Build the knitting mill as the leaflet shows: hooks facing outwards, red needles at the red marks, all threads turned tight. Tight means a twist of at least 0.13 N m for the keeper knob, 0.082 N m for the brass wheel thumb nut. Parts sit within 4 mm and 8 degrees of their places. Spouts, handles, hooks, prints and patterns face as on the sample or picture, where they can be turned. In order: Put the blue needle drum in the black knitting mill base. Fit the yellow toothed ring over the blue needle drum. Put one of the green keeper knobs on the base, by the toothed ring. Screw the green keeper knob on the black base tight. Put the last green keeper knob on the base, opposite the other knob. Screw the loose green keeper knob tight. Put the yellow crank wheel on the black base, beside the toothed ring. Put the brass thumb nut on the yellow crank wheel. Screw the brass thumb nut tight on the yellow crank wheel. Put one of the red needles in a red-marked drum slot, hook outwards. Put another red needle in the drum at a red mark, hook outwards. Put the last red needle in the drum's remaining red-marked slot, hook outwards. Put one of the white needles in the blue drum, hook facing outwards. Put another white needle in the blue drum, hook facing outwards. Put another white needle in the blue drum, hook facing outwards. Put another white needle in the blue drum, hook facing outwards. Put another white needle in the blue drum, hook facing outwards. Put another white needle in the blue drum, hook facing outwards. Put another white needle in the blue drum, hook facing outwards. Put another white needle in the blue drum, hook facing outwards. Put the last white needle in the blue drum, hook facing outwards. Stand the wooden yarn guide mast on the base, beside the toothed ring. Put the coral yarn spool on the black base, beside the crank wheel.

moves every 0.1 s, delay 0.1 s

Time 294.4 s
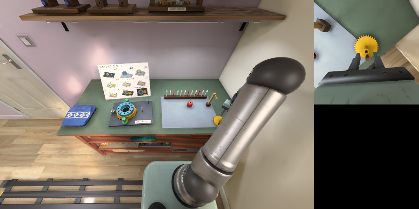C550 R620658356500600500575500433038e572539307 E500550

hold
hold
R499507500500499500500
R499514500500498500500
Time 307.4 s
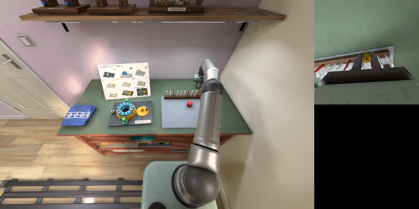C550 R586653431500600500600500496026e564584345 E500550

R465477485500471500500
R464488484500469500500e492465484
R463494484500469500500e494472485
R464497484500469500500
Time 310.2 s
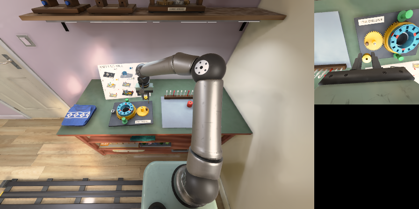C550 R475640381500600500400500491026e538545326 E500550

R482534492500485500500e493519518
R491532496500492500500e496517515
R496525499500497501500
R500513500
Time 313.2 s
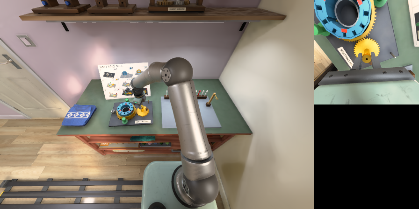C550 R466661380499600500536500593026e514548326 E500550

R502501502500553499500
R503501502500553500500
R503501501500552500500
R503501501500552500500
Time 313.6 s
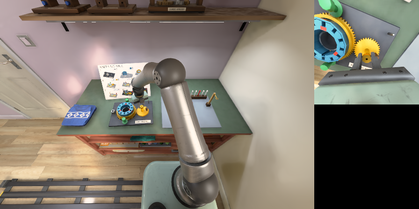C550 R467661381500600500592500539026e507547322 E500550

R503501500500553500500
R503501500500553500500
R503501499500553500500
R502501499500553500500
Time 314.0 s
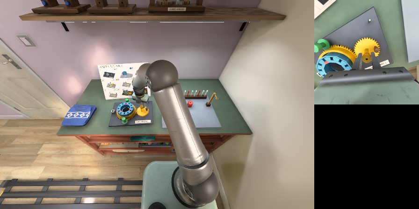C550 R468661381500600500592500460026e501546318 E500550

R502501498500552500500
R501501498500552500500
R501501498500553500500
R501501498500551500500
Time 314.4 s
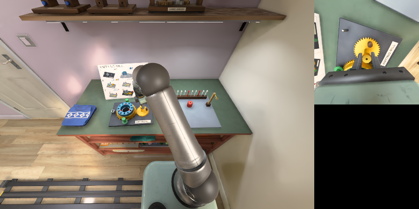C550 R468661380500600500535500406026e495546314 E500550

R501501498500545500500
R500501499500528500500
hold
hold
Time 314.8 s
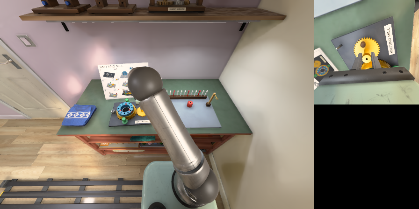C550 R469661379500600500482500402026e489547310 E500550

hold
R500500500500500500500
hold
hold
hold
R500500500500500500507
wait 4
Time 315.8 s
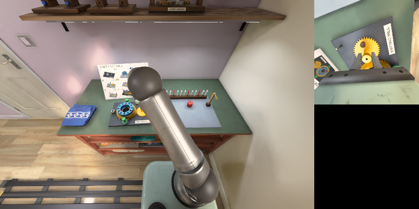C550 R469661379500600500481500402033e489547310 E500550

hold
R500500500500491500500
R500501501500472500500
R500501501500456500500
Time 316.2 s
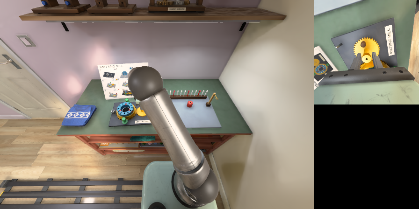C550 R469661379500600500493500400033e490547310 E500550

R500500500500449500500
R499500500500447500500
R499500500500447500500
R499500500500447500500
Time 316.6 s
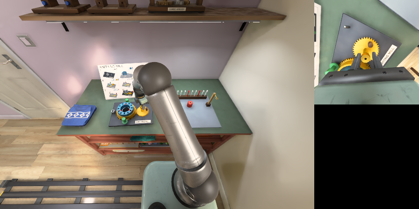C550 R468661379500600500564500423033e496546314 E500550

R500500500500447500500
R500500499499447500500
R500500499499447500500
R500500499500447500500
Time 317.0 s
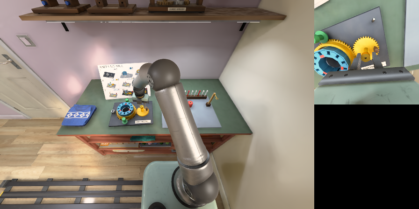C550 R468661380500600500600500494033e503545318 E500550

R501500499500447500500
R500500500500447499500
R500500500500447500500
R499500500500447500500
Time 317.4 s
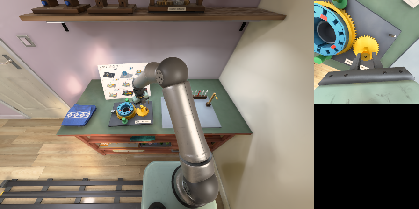C550 R468661380500600500573500568033e509546322 E500550

R500500500500448500500
R499501500500447500500
R499500500500447500500
R499500500500447500500
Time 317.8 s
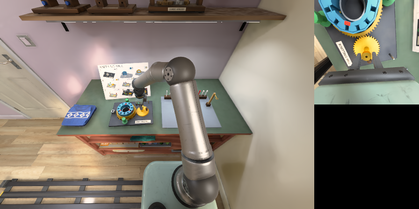C550 R468661379500600500501500600033e516548326 E500550

R499500500500447500500
R500500500500447500500
R500500500500447500500
R500501500500447500500
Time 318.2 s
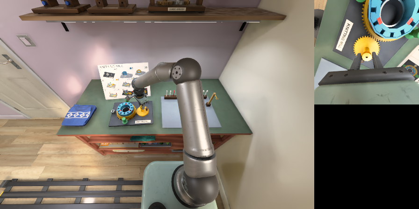C550 R467661380500600500428500570033e523550330 E500550

R499500501500448500500
R499500500500448500500
R499500500500450500500
R500500500500459500500
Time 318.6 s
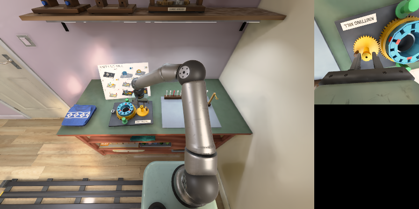C550 R467661380500600500400500498033e529554334 E500550

R500500500500478500500
hold
hold
hold
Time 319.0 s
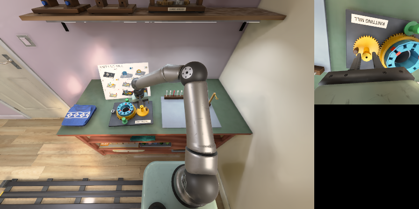C550 R467661380500600500405500469033e532557336 E500550

R500500500500500500490
hold
hold
hold
R500500500500508500500
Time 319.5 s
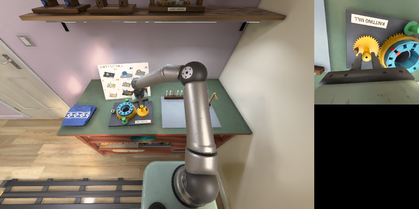C550 R467661380500600500405500469027e532557336 E500550

R500500500500528500496
R500500500500544500500
R500500500500551501500
R500500500500553501500
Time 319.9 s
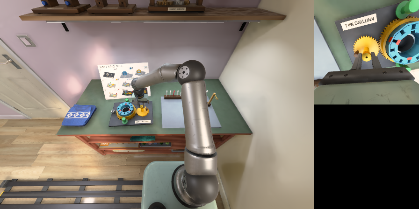C550 R467661380500600500401500516027e529554334 E500550

R500500500500553501500
R500500500500553501500
R500500500500553500500
R500500500500553500500
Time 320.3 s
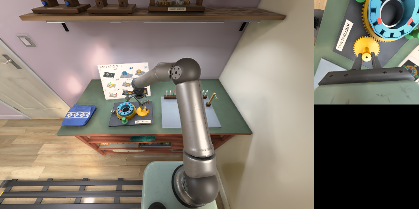C550 R467661380500600500444500583027e522550330 E500550

R500500500501553500500
R500500500500553500500
R500500501500553500500
R500500501501553500500
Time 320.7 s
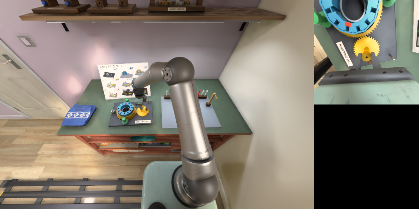C550 R467661380500600500521500598027e515548326 E500550

R500500501501553500500
R500500501500553500500
R500500501500553500500
R500501501500553499500
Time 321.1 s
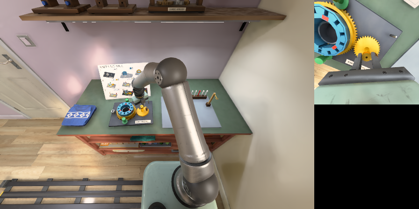C550 R467661379500600500586500552027e508546322 E500550

R500501501500553499500
R500501501500553499500
R500501501500553499500
R500501501500553499500
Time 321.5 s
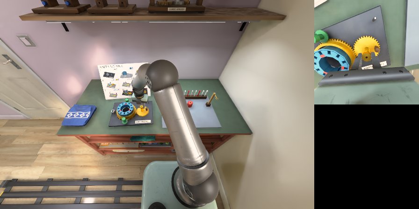C550 R467661380500600500597500474027e501546318 E500550

R500501501500553499500
R500501501500553500500
R501501501500552500500
R501501501500552499500
